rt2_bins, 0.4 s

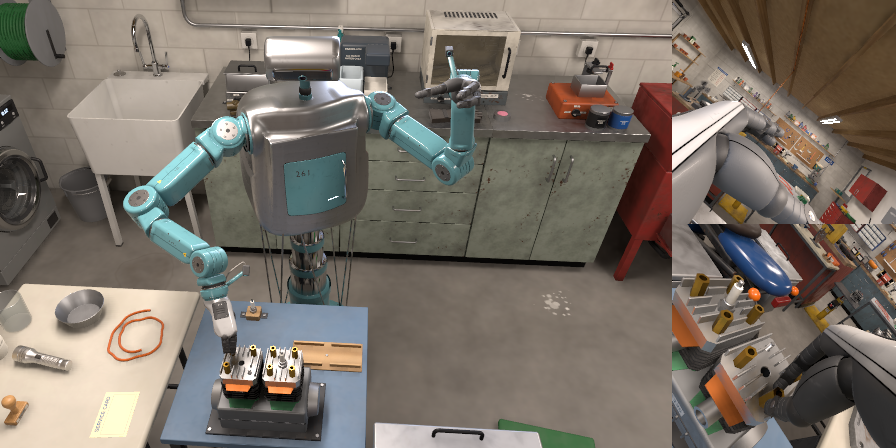R 535 -369 985, 0 1 -100, 100 -8 0, 3, tips 14 34 125, 16 58 125, 7 45 71. L 512 151 1552, 27 -96 5, -92 -28 -27, 96, tips 15 12 123, 21 -106 124, 4 -106 125. Base. Camera 1383 -418 2015, -73 28 -62, 36 93 0

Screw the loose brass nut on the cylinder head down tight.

0 128 128 128 128 128 128 235 120 127 128 135 130 128 128 128 128 128 128 128 128 128 128 0 128 128 128 128 128 128 128 128 128 128 128 128
